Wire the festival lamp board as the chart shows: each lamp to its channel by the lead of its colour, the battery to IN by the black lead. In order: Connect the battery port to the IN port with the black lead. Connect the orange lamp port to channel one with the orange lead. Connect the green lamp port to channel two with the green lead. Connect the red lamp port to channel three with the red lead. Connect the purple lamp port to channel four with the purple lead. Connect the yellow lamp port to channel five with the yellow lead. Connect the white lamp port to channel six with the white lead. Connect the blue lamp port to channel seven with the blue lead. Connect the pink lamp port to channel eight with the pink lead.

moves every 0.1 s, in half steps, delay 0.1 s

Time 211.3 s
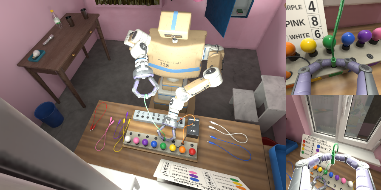C553 R486649355510538408401499489005t500488630i500510630e468650466 L503747344462551423410499544005t500512628i500490630e579688414

hold
hold
L501496502
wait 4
Lt500491495i500515491
Lt500499500i500501500
Lt500502500i500499500
Lt500504500i500497500
Lt500509500i500490500
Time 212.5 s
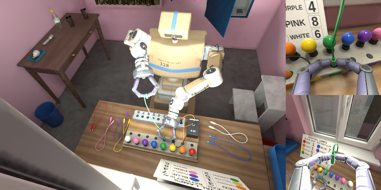C553 R486648355510538408401499489005t500488630i500510630e468649467 L503747344462551423410499544010t500515629i500488631e580688414

Lt500510500i500489499
Lt500506501i500492500
Lt500501501i500497500
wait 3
L503496505
Rt500509495i500487492 L504486507501500498500
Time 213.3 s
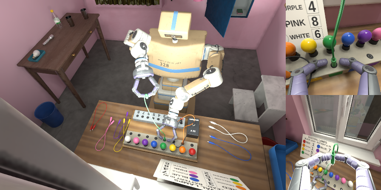C553 R486648355510538408401499489005t500488630i500510630e468649467 L503747344462551423410499544027t500522630i500479630e580688414

L504470507
L504450509
L505430512
L507420514
L508416517500500500500
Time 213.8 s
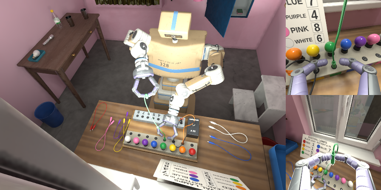C553 R486648355510538408401499489005t500489630i500510630e468649467 L504736346462551423410500544026t500522630i500479630e582680416

L513426528
L523438547
L527456555
L523470545
L515482529
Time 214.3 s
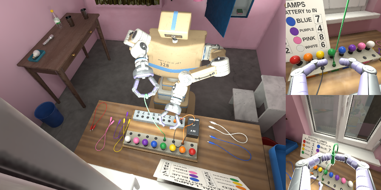C553 R486648355510538408401499489005t500489630i500510630e468649467 L508722354462551423410500544026t500522630i500479630e587670418

L507492514
hold
hold
hold
hold
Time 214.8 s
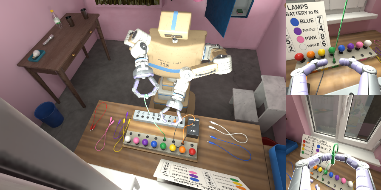C553 R486648355510538408401499489005t500489630i500510630e468650467 L510720358462551423410500544026t500522630i500479630e589668419

hold
hold
L499498504
hold
L499498502
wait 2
L516494502t500495500i500505500
L536490504500498500500t500494497i500507497
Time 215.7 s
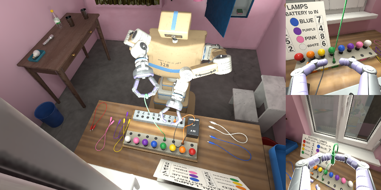C553 R486648355510538408401499489005t500489630i500510630e468650467 L510720358462551423410500544026t500522630i500479630e590668419

L568482502500496500500t500496500i500504500
R503500505 L595476501502494501500t500494497i500509496
R509508505 L616474500502492499500t500500501i500499501
R519518505500498500500 L626470501502490499500t500497498i500508497
R539538508500494500500 L632470500502490499500t500503502i500496503
